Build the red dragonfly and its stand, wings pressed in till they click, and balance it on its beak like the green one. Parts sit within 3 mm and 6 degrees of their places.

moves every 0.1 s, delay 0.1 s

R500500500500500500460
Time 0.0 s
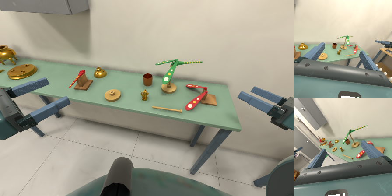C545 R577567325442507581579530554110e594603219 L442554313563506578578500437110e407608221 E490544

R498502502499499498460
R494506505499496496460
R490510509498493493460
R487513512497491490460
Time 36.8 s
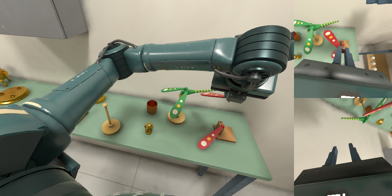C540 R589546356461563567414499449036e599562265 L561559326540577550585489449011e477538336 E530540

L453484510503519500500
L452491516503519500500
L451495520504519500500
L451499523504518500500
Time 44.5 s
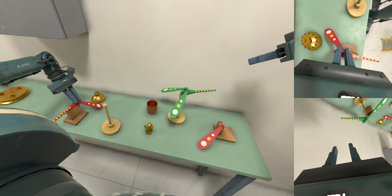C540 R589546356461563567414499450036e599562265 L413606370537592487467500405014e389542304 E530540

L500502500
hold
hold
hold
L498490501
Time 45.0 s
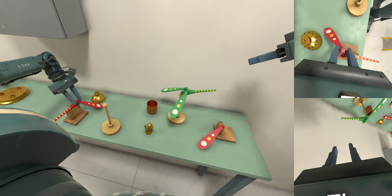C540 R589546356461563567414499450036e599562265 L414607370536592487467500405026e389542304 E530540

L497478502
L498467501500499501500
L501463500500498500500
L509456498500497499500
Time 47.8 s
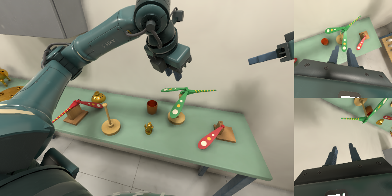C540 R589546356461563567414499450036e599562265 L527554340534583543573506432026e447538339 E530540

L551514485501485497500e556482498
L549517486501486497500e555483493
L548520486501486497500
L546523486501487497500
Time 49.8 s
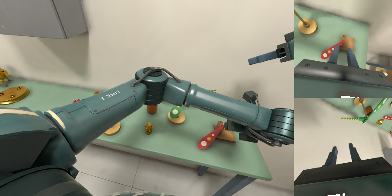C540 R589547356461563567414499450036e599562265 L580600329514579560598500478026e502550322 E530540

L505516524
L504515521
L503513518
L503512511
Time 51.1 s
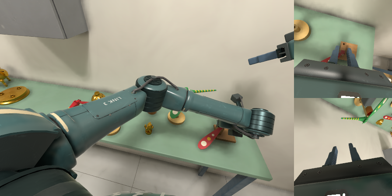C540 R589547356461563567414499450036e599562265 L582611340514579560598500478020e502556321 E530540

hold
hold
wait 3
L500491500
L500480500
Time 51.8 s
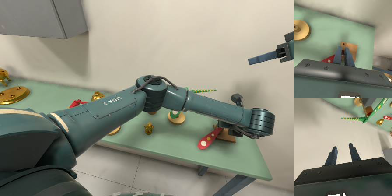C540 R589547356461563567414499450036e599562265 L582611340514579560598500478011e502555321 E530540

L498469501
L495464501500501501500
L488456503500503501500
L482453504499506501500
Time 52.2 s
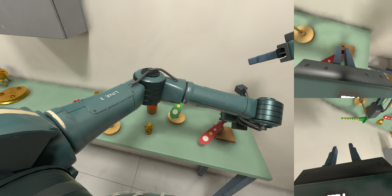C540 R589547356461563567414499450036e599562265 L581597340514579560597500477011e499547325 E530540

L474452506499508502500
L469457507499509502500
L463461508499510502500
L460465508498511503500
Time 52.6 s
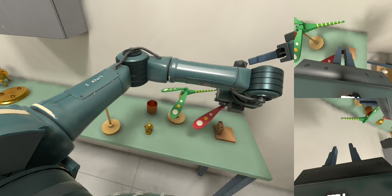C540 R589547356461563567414499449036e599562265 L569578342520580557594502465011e484538333 E530540

L457469509498512503500
L454472510498513503500
L452476510498514503500
L452478510498514503500
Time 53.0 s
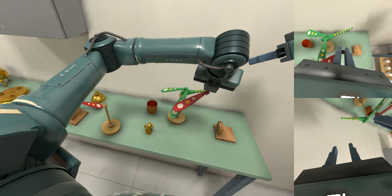C540 R589547356461563567414499449036e599562265 L553566345526581552587504451011e468534338 E530540

L450481511498515503500
L450483511498515503500
L448485511498515503500
L448487510498515503500e441502487
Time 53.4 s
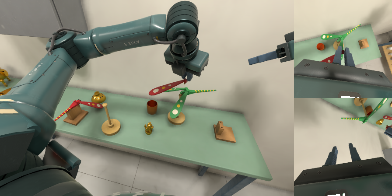C540 R589547356461563567414499449036e599562265 L530557350534584543572505431011e437533337 E530540

L448490510498515503500e442501482
L447492510499515503500e447504479
L446494511499515503500
L445496511498516503500
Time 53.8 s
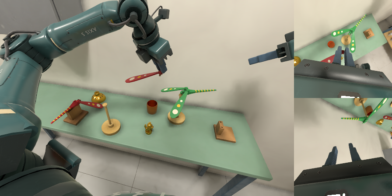C540 R589547356461563567414499449036e599562265 L508553354540586533556507417011e414535328 E530540

L445498511498516503500
L446499510498516503500
L446502510499516504500
L445504510499516504500
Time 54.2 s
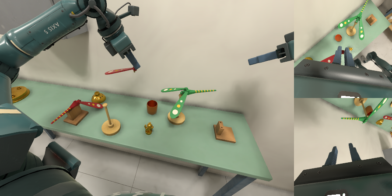C540 R589547356461563567414499449036e599562265 L485552358543588521535506406011e399538317 E530540

L445506510498515503500
L446508510498515503500
L447511510499515503500
L446513510499516503500
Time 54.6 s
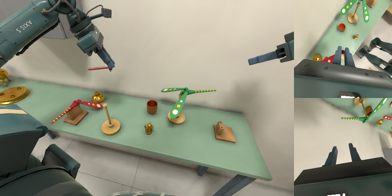C540 R589547356461563567414499449036e599562265 L462555362543590510513505401011e391539307 E530540

L446516509498515503500
L447520509498515504500
L449525509499514504500
L452528509499513503500
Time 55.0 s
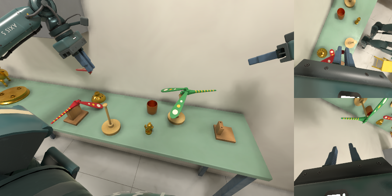C540 R589547356461563567414499450036e599562265 L443561365541591500495503400011e389540303 E530540

L455532508499512502500
L458536507499512502500
L464541506500510502500
L471545505500508502500
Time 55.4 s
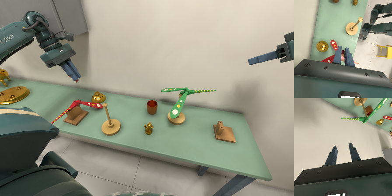C540 R589547356461563567414499450036e599562265 L422576369537592491475501403011e387540301 E530540

L480543504500505502500
L487538503500503501500
L493529502500502501500
L496521501
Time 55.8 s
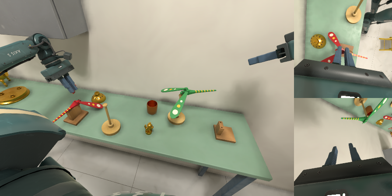C540 R589547356461563567414499450036e599562265 L414593370535593488469500405011e388541302 E530540

L498510500
L500503500
hold
hold
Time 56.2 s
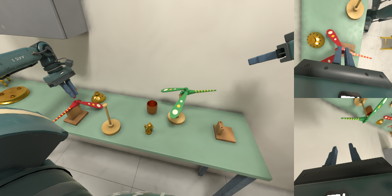C540 R589547356461563567414499450036e599562265 L413597370535593488468500405011e388541302 E530540

L499504500500502499500
L497508500499504497500
L497511500499504498500
L497510500
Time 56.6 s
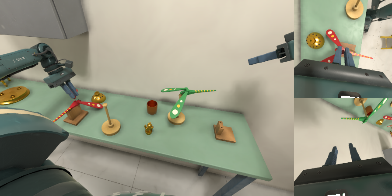C540 R589547356461563567414499450036e599562265 L413599370536592487465500406011e388542303 E530540

L498506500500501500500
hold
hold
hold
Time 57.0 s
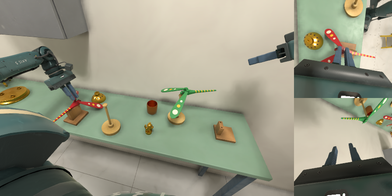C540 R589547356461563567414499450036e599562265 L412601370537592485463500407011e389542304 E530540

L500502501
L500504501
L499505501
L499505501
L499505500500500498500
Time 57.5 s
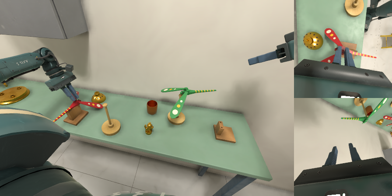C540 R589547356461563567414499450036e599562265 L412603371537592485463500407011e389542305 E530540

L499504500499500496500
L497502501497500493500
L497501501496500491500
L497501501495500489500
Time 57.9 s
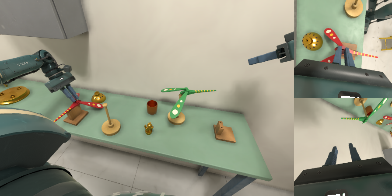C540 R589547356461563567414499450036e599562265 L411604371545587482463500407011e391544307 E530540

L498501501495500489500
L498501501496500491500
L499501500498500494500
L499501500
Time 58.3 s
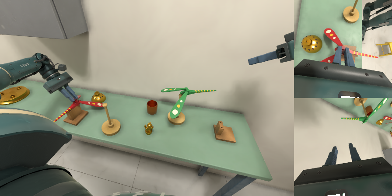C540 R589547356461563567414499450036e599562265 L410604371556580478463500407011e394547311 E530540

hold
hold
L500504500
L499507500
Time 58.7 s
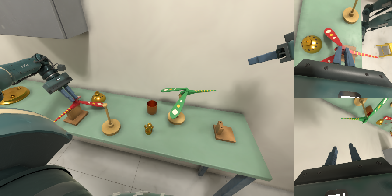C540 R589547356461563567414499450036e599562265 L410605371557579478463501407011e395547312 E530540

L499509500499500500500
L499512500
L499514500
L499516500
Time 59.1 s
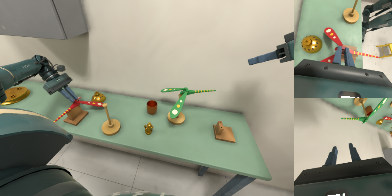C540 R589547356461563567414499450036e598562265 L410605372558578478463501407011e395548313 E530540

L499516500
hold
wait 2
L499509499
L500503499
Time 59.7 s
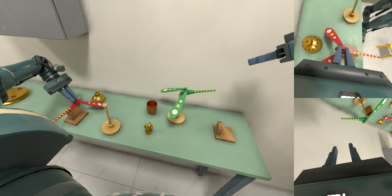C540 R589547356460563567414499450036e598562266 L409605373559578478464502407011e396548314 E530540

L501499499
L501495499
L500495499
hold
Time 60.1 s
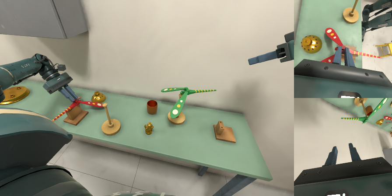C540 R589547356461563567414499450036e599562265 L410604371557579477463500407011e395547312 E530540

hold
hold
L500490500
L501480499
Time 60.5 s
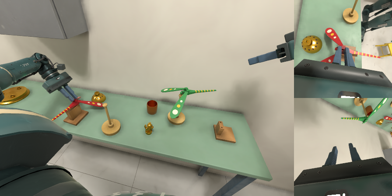C540 R589547356461563567414499450036e599562265 L410603371557579477463500407011e395546312 E530540

L506471497501497500500
L513468493501494500500
L521467487501490499500
L529468482502487499500
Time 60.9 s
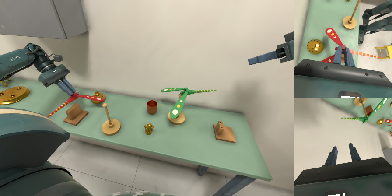C540 R589547356461563567414499449036e599562265 L415590368558579483471501404011e388541303 E530540

L534470478502484499500
L536473477502483499500e481489459
L537477477501483498500
L537480477502483498500
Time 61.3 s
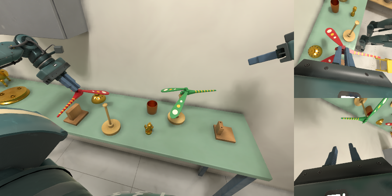C540 R589547356461563566414499449036e599562265 L430579359561579499494503400011e381536286 E530540

L533486480502485499500
L528492484501488499500
L521500490500492499500
L514505494500495500500
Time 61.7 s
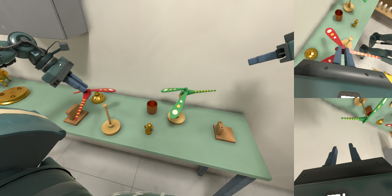C540 R589547356461563567414499450036e599562265 L441575352561579511512505401011e378534277 E530540

L507505497
hold
L500501500
hold
hold
